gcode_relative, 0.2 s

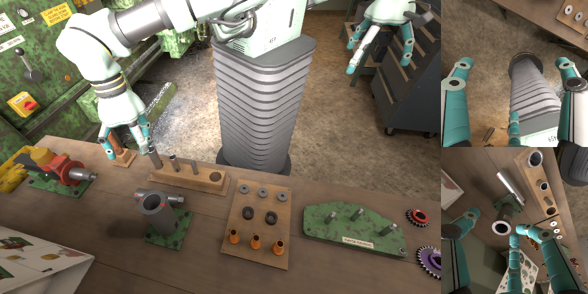R 242 -656 273, 15 -5 -99, 44 90 2, 47, tips 0 -72 147, 10 6 147, -10 6 147. L 449 -60 359, 0 0 -100, 0 -100 0, 142, tips 0 82 147, 71 -41 147, -71 -41 147. Base. Camera 647 -686 641, -56 36 -75, 61 78 -8

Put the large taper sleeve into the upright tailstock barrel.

T1 G91 G1 X-7.4 Y-1.2 Z-9.4 A-0.4 B-1.4 C8.2 S47.5
